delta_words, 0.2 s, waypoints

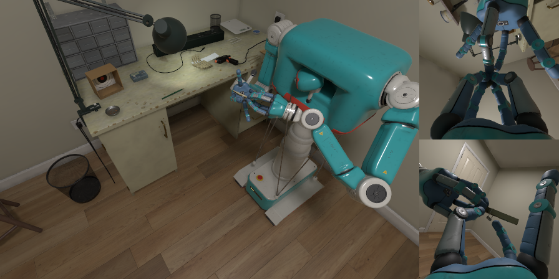R 129 529 639, -6 -44 -90, -96 26 -7, 23, tips 0 -20 123, 95 0 110, 0 17 123, -91 0 113. L 148 515 618, -90 -3 44, 16 91 39, 3, tips 0 8 122, 5 0 122, 0 -9 123, -5 0 123. Camera 1540, 0 77 64, 100 -1 0

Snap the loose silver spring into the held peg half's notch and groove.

R down 1 away 1 ccw 1 close 3t500503500i501500499m500500500r495500496 L right 0 close 3t500477483i471497476m499537463r531497473
